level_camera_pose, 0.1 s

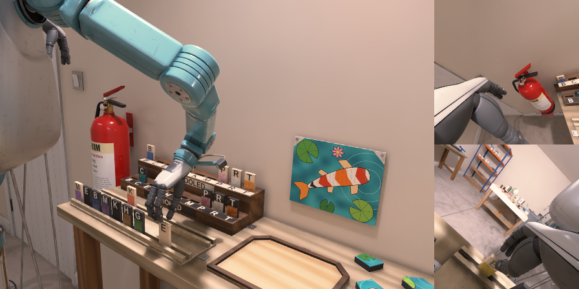R -120 397 809, -14 98 -15, -62 -21 -76, 20, tips 15 29 125, 21 64 125, 4 64 126. L -501 47 1156, 0 100 0, -9 0 -100, 96, tips 15 12 123, 21 -106 124, 4 -106 125. Base. Camera 489, 1 26 97, 100 -3 0
R470599452486598485438479424020t500500500i500500500m500500500 L375512539500600500491500400096t500500500i500500500m500500500 B500500500

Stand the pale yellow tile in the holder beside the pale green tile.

R470599452487598485438480425020
